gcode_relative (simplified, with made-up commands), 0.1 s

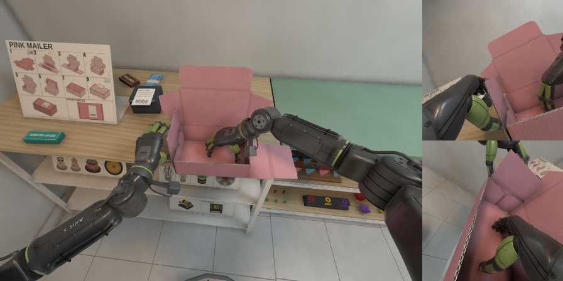R 522 18 16, 2 1 -100, 19 98 2, 84, tips 15 -2 124, 21 96 125, 4 96 125, -12 97 122, -28 97 106. L 488 191 107, 75 -15 -64, -66 -15 -74, 73, tips 14 -4 124, 21 -91 126, 4 -92 126, -12 -93 122, -27 -94 108. Base. Head 7 48. Camera 97 10 572, 66 8 -74, 12 -99 0

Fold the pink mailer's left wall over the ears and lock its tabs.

T1 G91 G1 X0.0 Y0.0 Z0.0 A0.0 B0.0 C0.0 S68.3
T2 G91 G1 X0.5 Y-3.3 Z-1.1 A1.0 B-0.2 C-4.0 S75.1
T2 M100 (thumb) -0.1 1.2 -0.2
